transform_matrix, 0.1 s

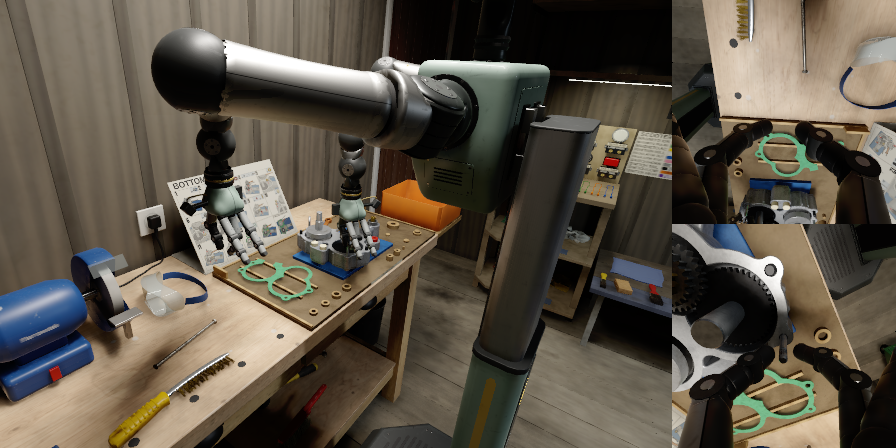R 367 -7 128, -1 -1 -100, -91 42 0, 17, tips 0 -18 145, 23 102 129, 0 16 146, -23 102 129. L 452 367 231, 0 0 -100, 100 -1 0, 21, tips 0 20 145, 23 -101 131, 0 -18 146, -23 -102 129. Base. Camera -198 833 632, 54 -74 -40, -80 -60 4
right matrix: -0.416 -0.909 -0.007 0.367 -0.909 0.416 -0.010 -0.007 0.012 0.003 -1.000 0.128; gripper: 0.017; thumb: 0.000 -0.018 0.145; index: 0.023 0.102 0.129; middle: 0.000 0.016 0.146; ring: -0.023 0.102 0.129
left matrix: 0.008 1.000 -0.004 0.452 1.000 -0.008 0.000 0.367 0.000 -0.004 -1.000 0.231; gripper: 0.021; thumb: 0.000 0.020 0.145; index: 0.023 -0.101 0.131; middle: 0.000 -0.018 0.146; ring: -0.023 -0.102 0.129
base: 0.000 0.000 0.000

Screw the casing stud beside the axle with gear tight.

right matrix: -0.420 -0.908 -0.007 0.367 -0.908 0.420 -0.010 -0.007 0.012 0.003 -1.000 0.128; gripper: 0.015; thumb: 0.000 -0.016 0.145; index: 0.023 0.102 0.130; middle: 0.000 0.015 0.147; ring: -0.023 0.102 0.130
left matrix: 0.008 1.000 -0.004 0.452 1.000 -0.008 0.000 0.366 0.000 -0.004 -1.000 0.231; index: 0.023 -0.103 0.128; ring: -0.023 -0.102 0.130
